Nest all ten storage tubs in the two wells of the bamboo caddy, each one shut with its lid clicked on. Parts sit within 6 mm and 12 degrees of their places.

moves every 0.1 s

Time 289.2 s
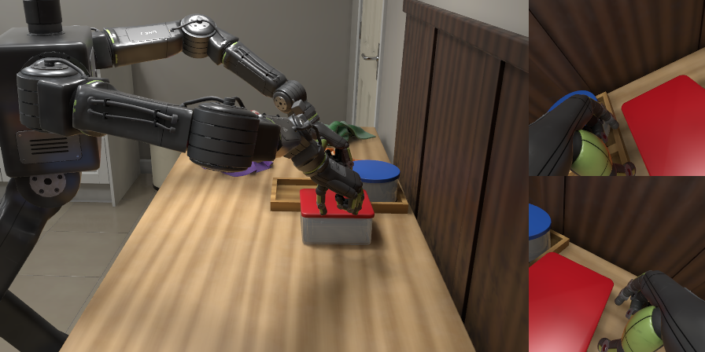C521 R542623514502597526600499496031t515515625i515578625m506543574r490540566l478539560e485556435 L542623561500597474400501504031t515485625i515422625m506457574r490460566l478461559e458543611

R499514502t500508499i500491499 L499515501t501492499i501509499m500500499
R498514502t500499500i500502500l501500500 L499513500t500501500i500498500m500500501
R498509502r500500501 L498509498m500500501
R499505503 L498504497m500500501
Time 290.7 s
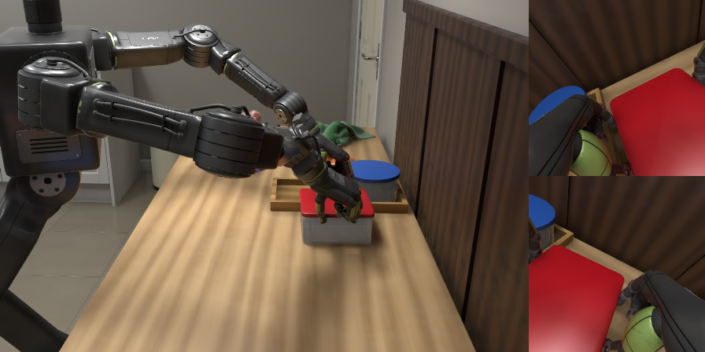C521 R542629517502597525600499495032t512514624i514579625m506543574r490540566l479539559e487560440 L542628557500597475400501503032t513485624i514420625m506457575r490460566l478461559e459549608

R498491506i503500501 L498491494
R498486506t508500500i503500500 L498486494t506501500i502501501
R497477505 L497477494t507501500i503501501
R497467505e502484501 L497468494
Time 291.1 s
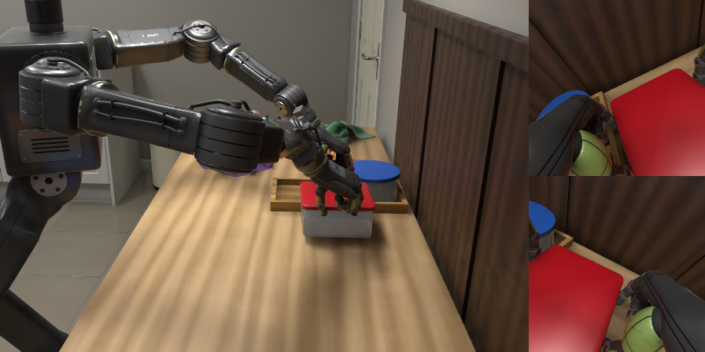C521 R542623517502597525600499495032t514514624i515579626m506543574r490540566l479539559e486558439 L542622558500597475400500503032t513486624i515420626m506457575r490460566l478461559e458546610

R497452508t507500500e502474500 L496453496t508501500
R495443514t508500500 L495444502e491473510
R489453534501500500500 L489453521i502501500e484479522
R482470554 L484470542t507501501e477490533
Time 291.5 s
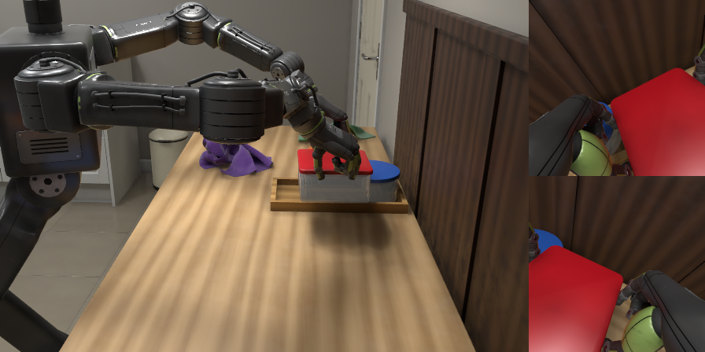C521 R540605525502597526600499494032t513514624i515579626m506543574r490540566l479539559e488547441 L540604566500597476400501503032t514486624i515421626m506457575r490460566l478461559e453536616

R479485567t509501501 L482486555498502500500e472501538
R479492571501500500500 L481494558t508500501e470507537
R478496570 L480498557498502500500e471511533
R478501566501500500500 L481502553499502500500e473514528
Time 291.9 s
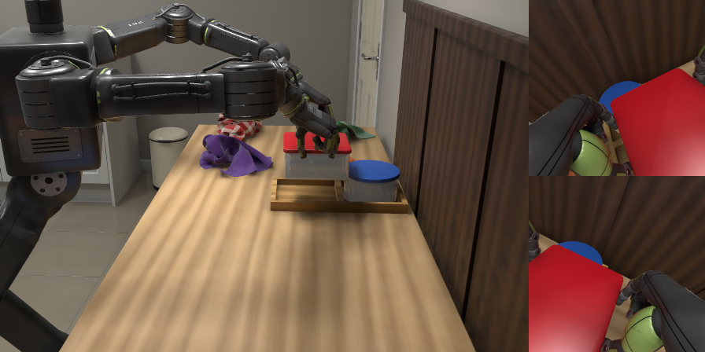C521 R532603554502597525600499494032t514514625i515579626m506543574r490540566l479539559e493546465 L533603594500597475400501504032t514486625i515421626m506457575r490460566l478461559e440537633

R482518553t510501500 L485519540i502500499e481521519
R487535536 L490536524e492526509
R492538519502500500500i501500500 L495539507499502500500t509500500e501524501
R497528509 L499528495
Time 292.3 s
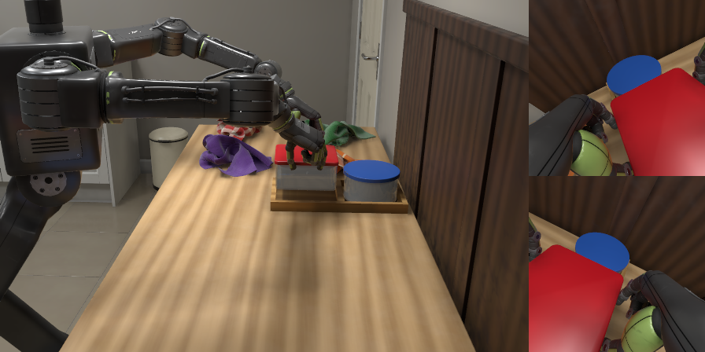C521 R529618566502597524600499493032t514514625i515579625m506543574r490540566l479539559e492554480 L529617606499597475400500506032t514486625i515420625m506457575r490460566l478461559e435547639

R498513504 L500513491
Rt510501500 Li502501501
hold
Lt510500500
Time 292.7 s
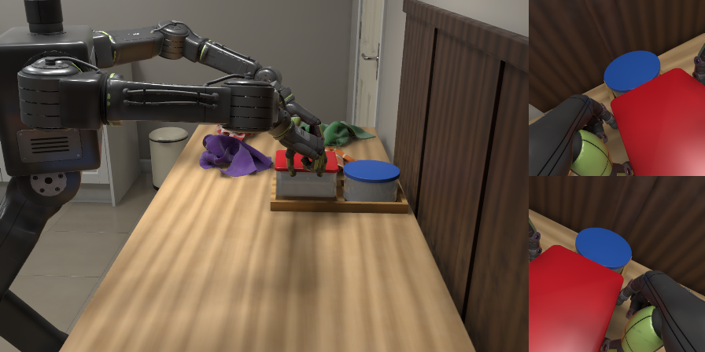C521 R529621565503597525600499493032t514514624i515579625m506543574r490540566l479539559e492557481 L529620606499597475400501506032t514486624i515420625m506457575r490460566l478461559e435549638

hold
Rt510501500
R498497504t511501500 L500497490
R499498503502500499500 L500498489500500499500
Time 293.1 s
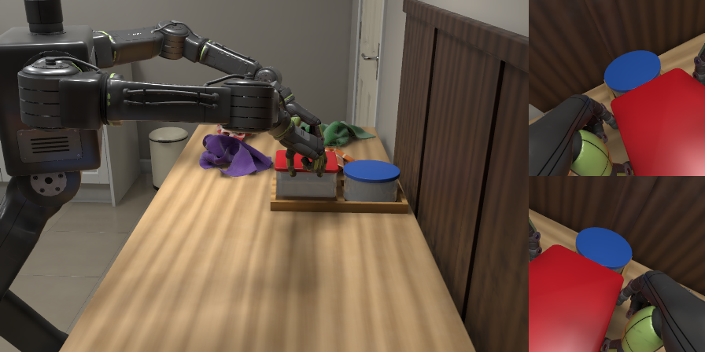C521 R529621565503597525600499493032t514514624i515579625m506543574r490540566l479539559e492557481 L530620606499597475400501506032t514486624i515420625m506457575r490460566l478461559e435549638

R500500502503500498500 L501500488500500498500
R499504503 L501504489i501502500
R498507504 L500508490
R498509505 L499509491
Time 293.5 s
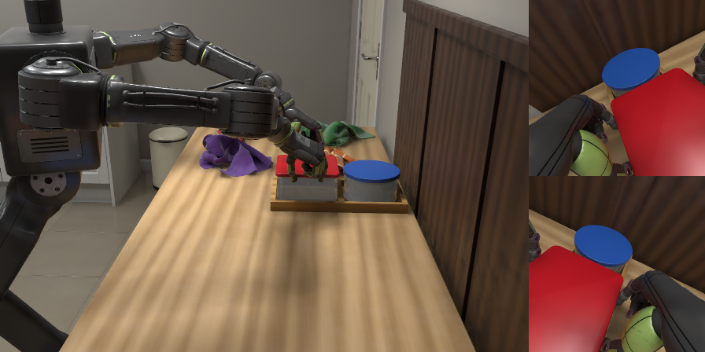C521 R530624565504597526600498493032t514514624i515579625m506543574r490540566l479539559e492559480 L530623605501597476400502505032t514486624i515421625m506457575r490460566l478461559e436550638

R497509505 L499509491
R497504505t512501500 L499505491t511500499
hold
Lt511500500
hold
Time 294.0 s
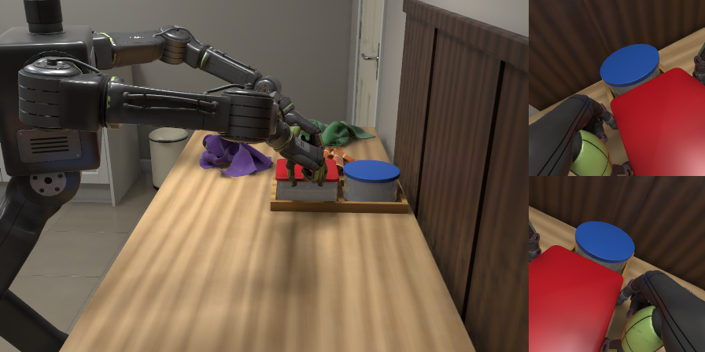C521 R529627565504597526600497493032t514514624i515579625m506543574r490540566l479539559e491561481 L530626605501597476400502506032t514486624i515421625m506457575r490460566l478461559e436552637

Rt512501499 Li502501500
R498497503
R498497502t512498500i501503500 L500498493t511503500i502498500
R498497498t512497500 L500498497t511503500
R497497494t512497500i501504500 L500497501t511503500i502497500
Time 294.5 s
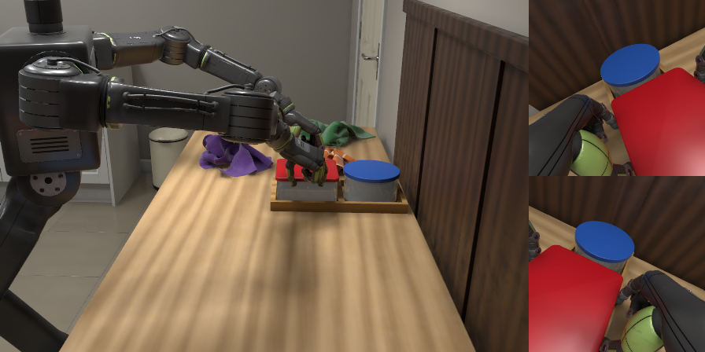C521 R529627564504596526600497493034t517513624i516581625m506543574r490540566l479539559e492561480 L530626606501597475400502506034t517487624i516421625m506457575r490460566l478461559e436553637

R498497492 L499497504t509503500i500497500
R498497492501500500500t507499500i499500500 L499498506
R499497494t504499500 Lt503501500i498500500
R499498497 L499497501
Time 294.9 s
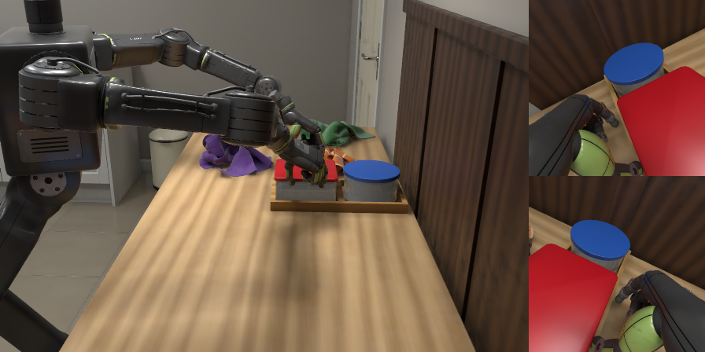C521 R529627561504596527600497494037t525511624i515582625m506543574r490540566l479539559e492561476 L530626608501597475400502506038t525490624i516418625m506457575r490460566l478461559e436554638

Rt497500500 Lt493499500
Rt492500500 Lt491499500
Rt491501500
Rt493501500 Lt496499500
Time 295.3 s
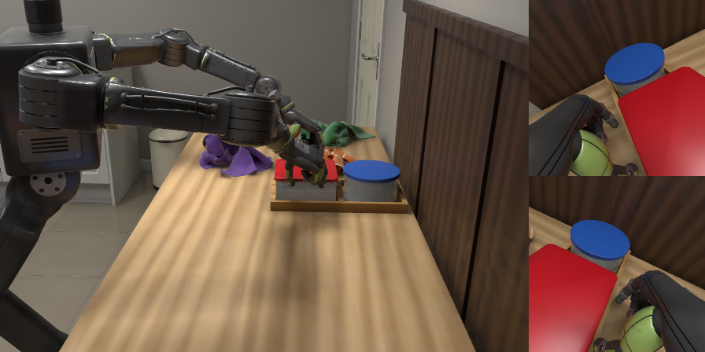C521 R529627561504596527600498493036t519511624i515582625m506543574r490540566l479539559e492561477 L530626608501597475400502506037t516489624i515418625m506457575r490460566l478461559e435554638

R499499498 L499498497
R499499497t498500500 L500498497
hold
L499499498
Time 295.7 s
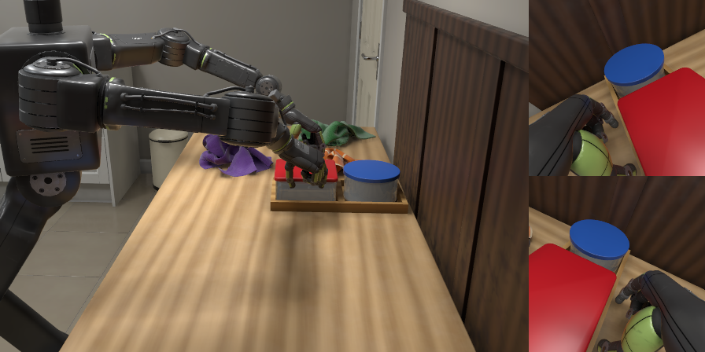C521 R529627561504596527600498493036t515512624i515582625m506543574r490540566l479539559e492561476 L531626608501597475400502506036t515488624i515418625m506457575r490460566l478461559e436554638

hold
hold
R497492498 L496492498
R494484497e502488498 L493484497
R490473495e502490500 L490473497e492481506
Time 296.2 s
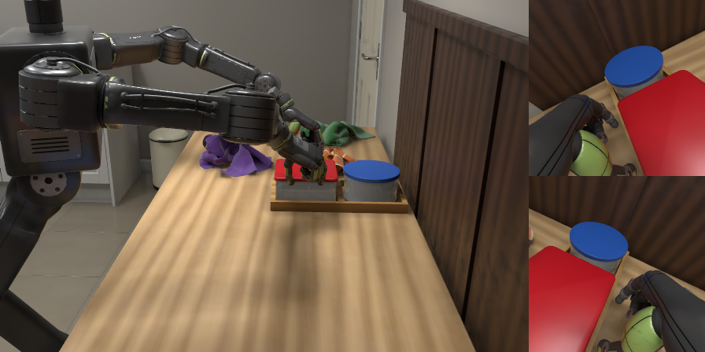C521 R528624561504596527600497493036t515512624i515582625m506543574r490540566l479539559e492559475 L529623608501597475400502506036t515488624i515418625m506457575r490460566l478461559e434552639

R486465492e502482491 L486465497
R485460489e502475490 L484458499
R485460488e502476488 L483460500
R487468487e500482488 L488467503e492491505
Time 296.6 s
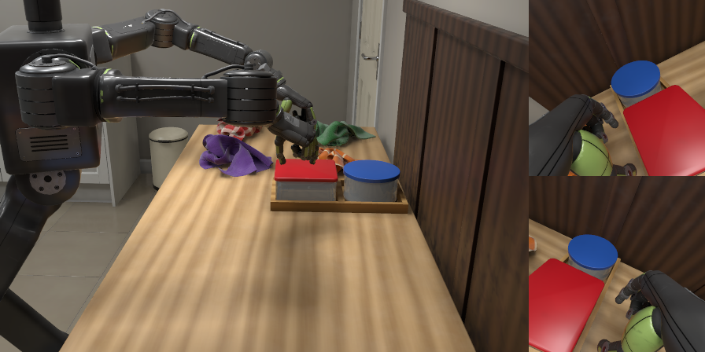C521 R522608557504596527600497493036t515512624i515582625m506543574r490540566l479539559e493549470 L523607608501597475400503506036t515488624i515418625m506457575r490460566l478461559e427541643

R491478487 L491477505e491494504
R496488492 L495487504e496497502
R499495497
hold
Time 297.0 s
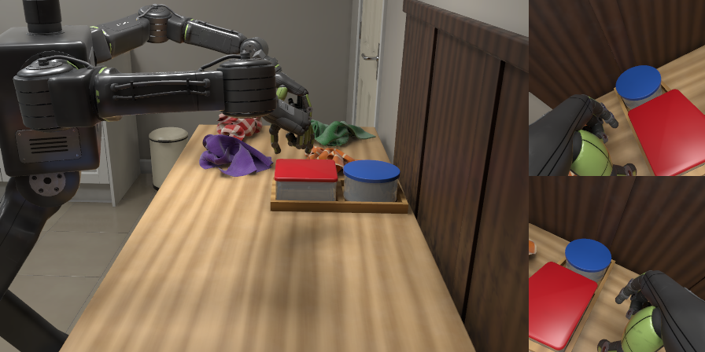C521 R519602554504596527600498493036t515512624i515582625m506543574r490540566l479539559e493546467 L521601610501597475400502506036t515488624i515418625m506457575r490460566l478461559e424539645

hold
hold
hold
hold
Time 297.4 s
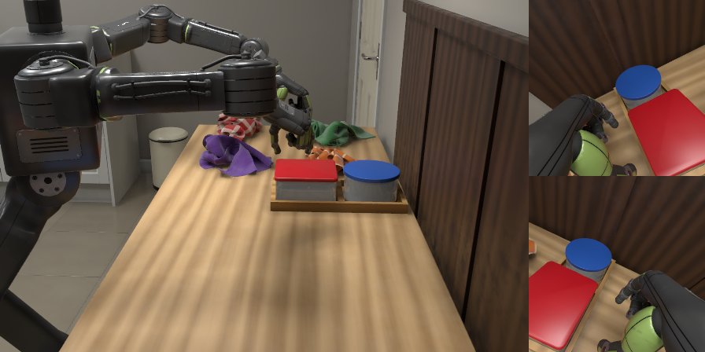C521 R519602554504596527600498493036t515512624i515582625m506543574r490540566l479539559e493546467 L521601610501597475400502506036t515488624i515418625m506457575r490460566l478461559e424539645

hold
hold
hold
hold
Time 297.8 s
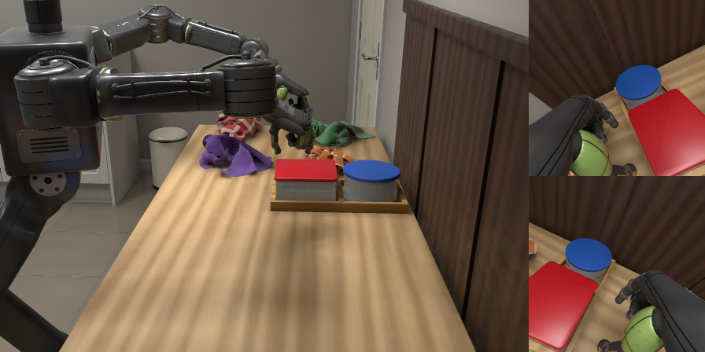C521 R519602554504596527600498493036t515512624i515582625m506543574r490540566l479539559e493546467 L521601610501597475400502506036t515488624i515418625m506457575r490460566l478461559e424539645

hold
hold
hold
hold
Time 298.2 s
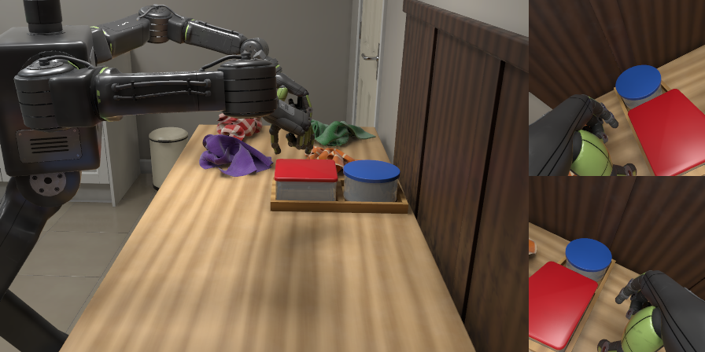C521 R519602554504596527600498493036t515512624i515582625m506543574r490540566l479539559e493546467 L521601610501597475400502506036t515488624i515418625m506457575r490460566l478461559e424539645

done
